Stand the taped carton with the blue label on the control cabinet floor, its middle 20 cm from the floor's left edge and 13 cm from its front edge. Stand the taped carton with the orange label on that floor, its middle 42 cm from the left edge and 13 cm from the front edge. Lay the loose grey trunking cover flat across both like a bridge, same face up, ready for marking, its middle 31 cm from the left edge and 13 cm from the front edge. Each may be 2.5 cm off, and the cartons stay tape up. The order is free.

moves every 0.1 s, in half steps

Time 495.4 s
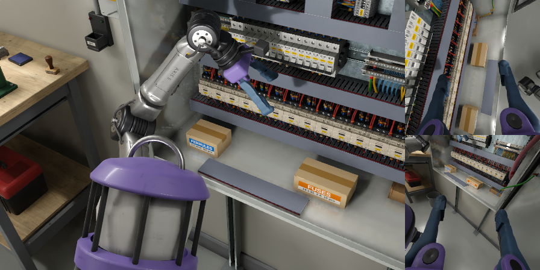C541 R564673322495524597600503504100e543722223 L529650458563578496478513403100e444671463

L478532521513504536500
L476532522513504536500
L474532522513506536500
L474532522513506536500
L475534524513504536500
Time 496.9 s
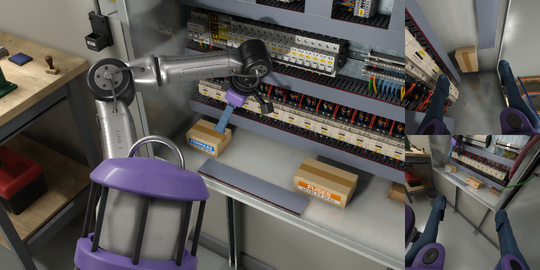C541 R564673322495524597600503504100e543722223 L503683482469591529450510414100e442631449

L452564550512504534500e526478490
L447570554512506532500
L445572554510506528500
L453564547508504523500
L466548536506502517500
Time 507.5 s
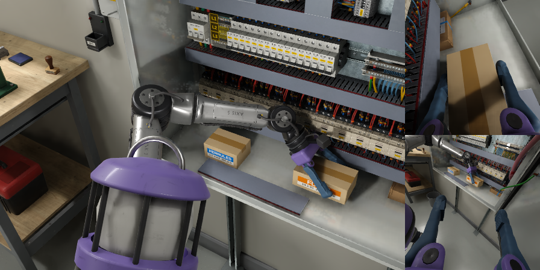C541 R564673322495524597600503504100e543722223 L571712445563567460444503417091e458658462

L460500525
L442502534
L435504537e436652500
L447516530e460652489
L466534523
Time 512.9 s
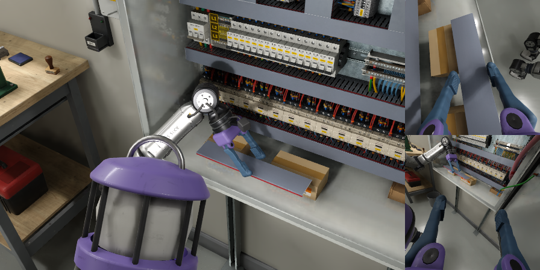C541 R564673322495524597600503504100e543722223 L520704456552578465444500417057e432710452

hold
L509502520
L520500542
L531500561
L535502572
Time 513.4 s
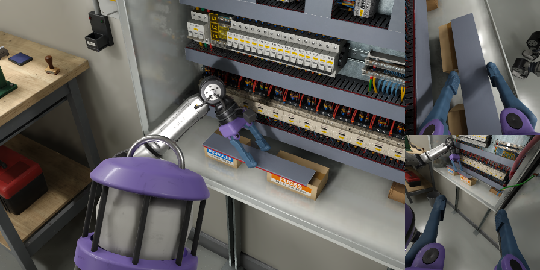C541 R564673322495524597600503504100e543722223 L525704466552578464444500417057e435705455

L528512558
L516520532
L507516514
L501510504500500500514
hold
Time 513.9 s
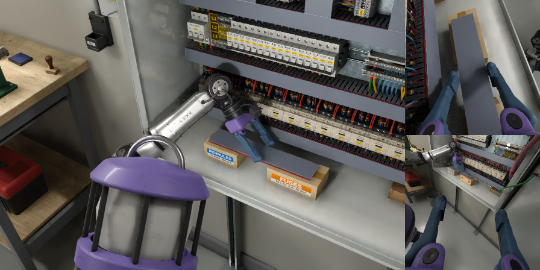C541 R564673322495524597600503504100e543722223 L528708473552578465444500417058e437701457

hold
hold
hold
hold
L499474498
L495448493500500500507
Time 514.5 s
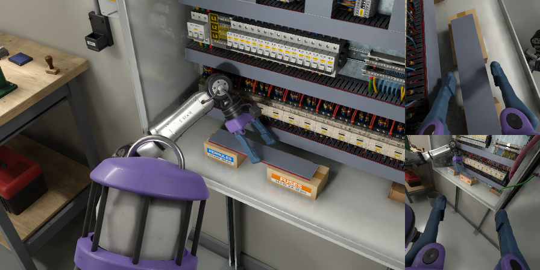C541 R564673322495524597600503504100e543722223 L528706473552578465444500417072e437701457

L481432471
L465430447500500500515
L452442428
L444456418500500500508e478520487
L442462413e465512485
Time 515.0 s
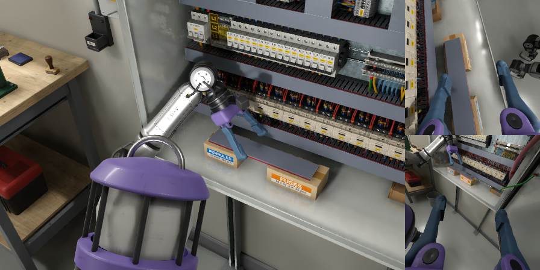C541 R564673322495524597600503504100e543722223 L518690458553578466445501417095e435703456

L443464414498502501505e468502488
L455472431e471496491
L469480452e479492495
L484490474e489494498
hold
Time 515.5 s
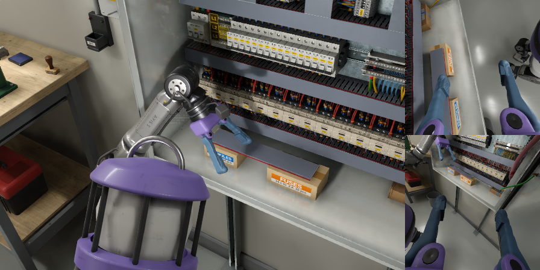C541 R564673322495524597600503504100e543722223 L507683442553578465444500417100e429703454

hold
L500500500
hold
hold
hold
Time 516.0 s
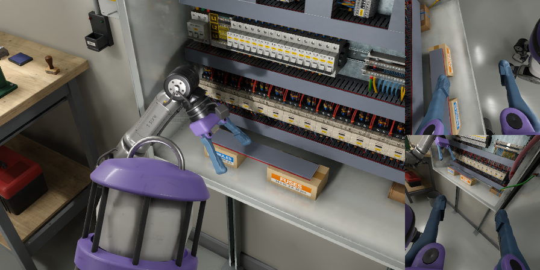C541 R564673322495524597600503504100e543722223 L507683442552578465444500417100e429702454

hold
hold
hold
hold
hold
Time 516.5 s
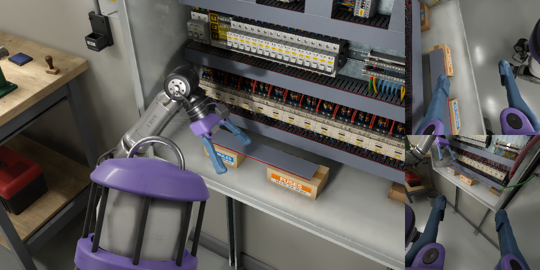C541 R564673322495524597600503504100e543722223 L507683442552578465444500417100e429702454

done
